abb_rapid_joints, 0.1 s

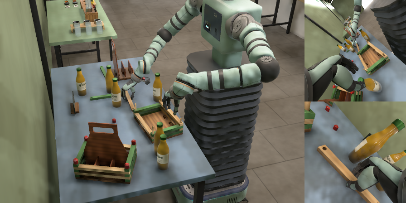R joints 32 31 -58 84 27 -66 83, 477 -143 14, 1 0 -100, 100 1 1, 18, tips 13 21 105, 17 51 106, 4 51 106. L joints 31 83 -40 100 137 -69 -45, 402 349 243, 0 0 -100, -27 96 0, 34, tips 13 -16 105, 18 -62 106, 4 -63 106. Torso joints 376. Base. Camera 802 1418 1019, -24 -81 -54, -96 29 -1
T_ROB_R: MoveAbsJ [31.7,31.3,-57.8,84.0,26.9,-65.8,83.3], vmax, fine, tool0;
T_ROB_R: g_MoveTo 17.5;
T_ROB_R: Set_thumb [12.9,21.0,104.9];
T_ROB_R: Set_index [17.3,51.3,106.1];
T_ROB_R: Set_middle [3.5,51.0,106.0];
T_ROB_L: MoveAbsJ [30.9,83.5,-39.6,100.1,136.9,-69.4,-44.9], vmax, fine, tool0;
T_ROB_L: g_MoveTo 34.0;
T_ROB_L: Set_thumb [12.5,-15.9,104.6];
T_ROB_L: Set_index [17.6,-62.2,105.5];
T_ROB_L: Set_middle [3.8,-62.8,105.7];
Set_torso [376.4];
Set_base [0.0,0.0,0.0];

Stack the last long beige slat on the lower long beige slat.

T_ROB_R: g_MoveTo 1.4;
T_ROB_R: Set_thumb [13.4,32.6,101.9];
T_ROB_R: Set_index [17.3,42.8,103.6];
T_ROB_R: Set_middle [3.5,50.0,104.5];
T_ROB_L: g_MoveTo 34.4;
T_ROB_L: Set_thumb [12.4,-16.0,104.6];
T_ROB_L: Set_index [17.6,-62.1,105.5];
T_ROB_L: Set_middle [3.8,-62.9,105.7];
